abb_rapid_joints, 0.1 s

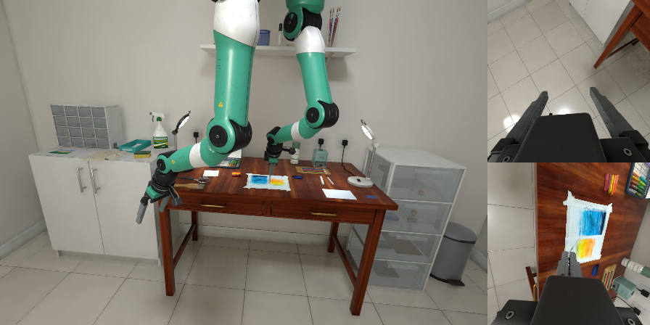R joints 24 -31 101 -27 -47 -37, 136 -347 120, 25 -47 -85, 38 -75 53, 1. L joints 0 -6 75 0 -41 0, 329 201 83, 48 0 -88, 0 -100 0, 80. Torso joints 468. Base. Camera -311 646 517, 50 -81 -31, -85 -53 4
T_ROB_R: MoveAbsJ [24.1,-30.8,101.2,-26.7,-47.2,-36.9], vmax, fine, tool0;
T_ROB_R: g_MoveTo 1.4;
T_ROB_L: MoveAbsJ [0.0,-5.6,75.4,0.0,-41.1,0.0], vmax, fine, tool0;
T_ROB_L: g_MoveTo 80.0;
Set_torso [467.6];
Set_base [0.0,0.0,0.0];

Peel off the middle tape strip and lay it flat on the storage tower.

T_ROB_R: MoveAbsJ [25.0,-30.7,101.2,-26.4,-46.9,-37.9], vmax, fine, tool0;
T_ROB_R: g_MoveTo 0.0;
T_ROB_L: MoveAbsJ [-0.4,-5.5,75.3,-0.2,-41.1,0.6], vmax, fine, tool0;
Set_base [-5.1,10.1,0.0];
